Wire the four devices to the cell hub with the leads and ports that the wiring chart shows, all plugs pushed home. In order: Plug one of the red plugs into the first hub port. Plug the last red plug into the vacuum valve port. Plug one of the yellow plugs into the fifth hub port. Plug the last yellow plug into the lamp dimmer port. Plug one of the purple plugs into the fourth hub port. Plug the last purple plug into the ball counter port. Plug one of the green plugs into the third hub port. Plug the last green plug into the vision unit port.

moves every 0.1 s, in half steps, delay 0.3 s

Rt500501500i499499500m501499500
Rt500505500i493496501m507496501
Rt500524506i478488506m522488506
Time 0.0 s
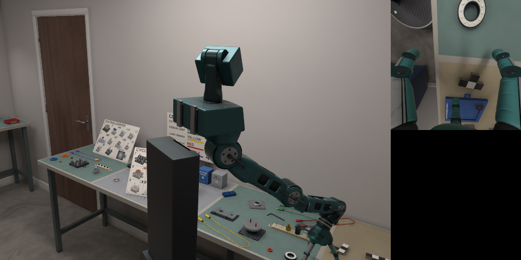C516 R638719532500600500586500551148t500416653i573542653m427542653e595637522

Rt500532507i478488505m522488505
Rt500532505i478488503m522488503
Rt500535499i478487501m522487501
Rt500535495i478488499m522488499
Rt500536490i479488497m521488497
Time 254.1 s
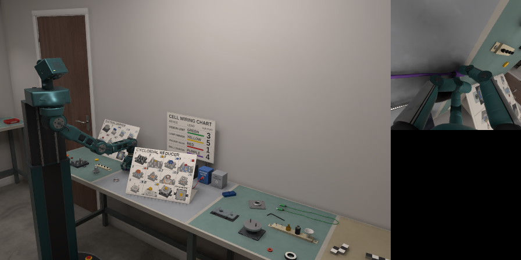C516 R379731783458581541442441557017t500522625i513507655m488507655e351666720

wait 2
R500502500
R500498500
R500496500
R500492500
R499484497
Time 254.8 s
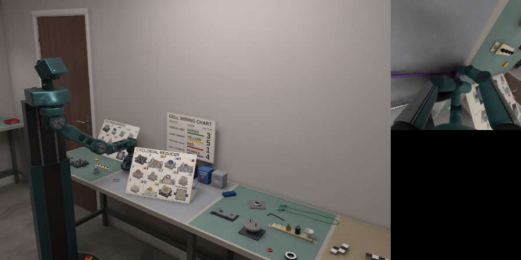C516 R379731783458581541442441557016t500522625i512507655m489507655e351666720

R499478497
R503474499504508501500
R508470501507518503500
R519464501512528502500
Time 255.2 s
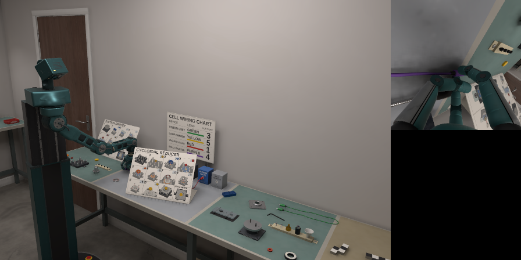C516 R379729783458581541442441557016t500522625i512507655m489507655e350666719

R530454499515536501500
R542444497517546500500
R551438496520554499500
R559432497522558498500
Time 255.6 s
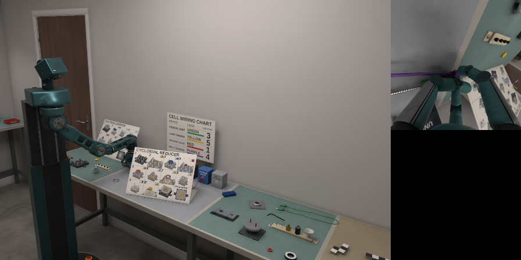C516 R382722784465578552452437561016t500522625i512507655m489507655e350671715

R567428498522562498500
R574422498524568499500
R579418500527570497500
R583416502530572499500
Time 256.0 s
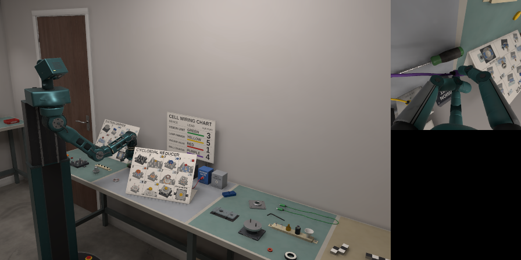C516 R394708784491569572477428566016t500522625i512507655m489507655e350674709

R585414503532574500500
R584412505533572502500
R581414508535570503500
R577416512539568504500
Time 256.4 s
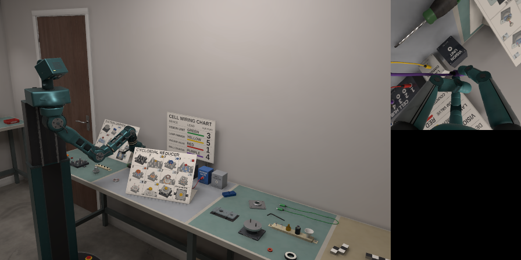C516 R415687784537551578511414550016t500522625i512507655m489507655e352674709

R571418515540566507500
R566422517539562509500
R559426519539560509500
R553434518541556510500
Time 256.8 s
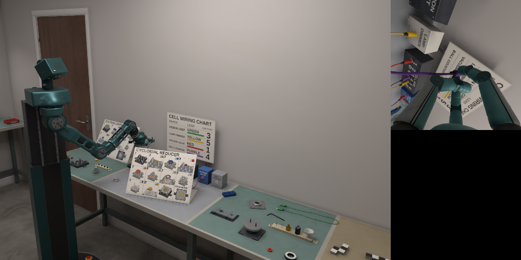C516 R430671785568535564529406520016t500522625i512507655m489507655e355667714

R549440517541550511500
R541448516539544511500
R533456515534538511500
R524470511529532509500
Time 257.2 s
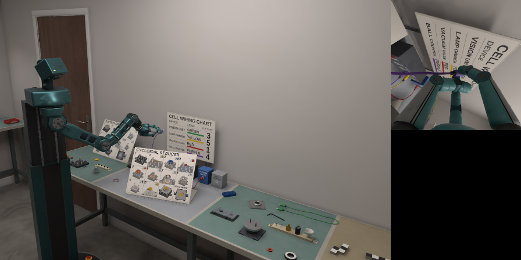C516 R443656788588525539536409478016t500522625i512507655m489507655e359656721

R519478507523524507500
R509488504513512505500
R502494501506504502500
hold
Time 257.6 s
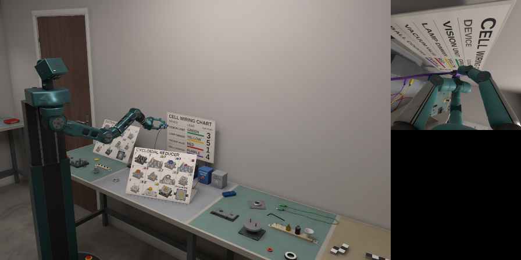C516 R450648791595524521532420448016t500522625i512507655m489507655e361647726

hold
R500500500
hold
hold
